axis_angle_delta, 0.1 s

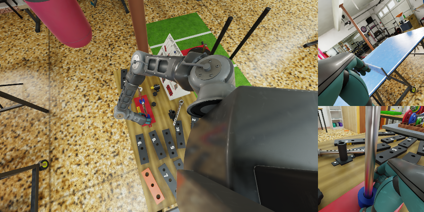R 279 -304 33, -30 -39 -87, -81 58 2, 48, tips 16 15 124, 24 78 125, 6 77 125, -10 43 56. L 499 341 505, 39 -1 -92, -92 0 -39, 96, tips 15 12 123, 21 -106 124, 4 -106 125, -13 -107 122. Base. Head -85 68. Camera 165 -57 891, 3 -37 -93, -100 -9 0

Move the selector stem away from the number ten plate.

right position: 0.0 0.1 0.1; gripper: 5.1; thumb: -0.1 -0.2 0.0; index: 0.0 0.3 0.0; middle: 0.0 0.4 0.0; ring: 0.0 -0.1 0.6
base: 0.0 0.0 0.0
